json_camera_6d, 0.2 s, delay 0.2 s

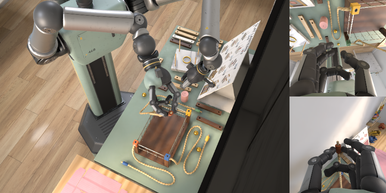R 82 44 1027, 36 93 -9, -93 34 -14, 11, tips 0 -14 146, 23 24 147, 0 15 147, -23 -21 97. L 185 -61 1453, -38 36 85, -56 64 -52, 15, tips 0 16 145, 23 -19 147, 0 -16 147, -23 22 98. Base. Camera 1442, -6 -52 -85
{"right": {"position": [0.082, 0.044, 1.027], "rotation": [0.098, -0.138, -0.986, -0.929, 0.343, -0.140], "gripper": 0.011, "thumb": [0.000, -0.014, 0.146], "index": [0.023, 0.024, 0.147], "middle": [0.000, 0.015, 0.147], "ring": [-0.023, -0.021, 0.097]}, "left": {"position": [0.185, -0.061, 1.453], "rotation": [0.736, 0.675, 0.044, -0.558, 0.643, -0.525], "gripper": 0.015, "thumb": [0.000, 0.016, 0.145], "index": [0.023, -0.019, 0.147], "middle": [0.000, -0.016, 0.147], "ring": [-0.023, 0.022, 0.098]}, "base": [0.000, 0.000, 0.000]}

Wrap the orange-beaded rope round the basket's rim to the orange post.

{"right": {"position": [0.083, 0.043, 1.016], "rotation": [0.098, -0.138, -0.986, -0.929, 0.343, -0.140], "gripper": 0.000, "thumb": [0.000, -0.010, 0.145], "index": [0.023, 0.025, 0.147], "middle": [0.000, 0.010, 0.145], "ring": [-0.023, -0.021, 0.098]}, "left": {"position": [0.185, -0.061, 1.453], "rotation": [0.736, 0.675, 0.044, -0.558, 0.642, -0.525], "gripper": 0.015, "thumb": [0.000, 0.017, 0.145], "index": [0.023, -0.019, 0.147], "middle": [0.000, -0.016, 0.147], "ring": [-0.023, 0.022, 0.098]}, "base": [0.000, 0.000, 0.000]}
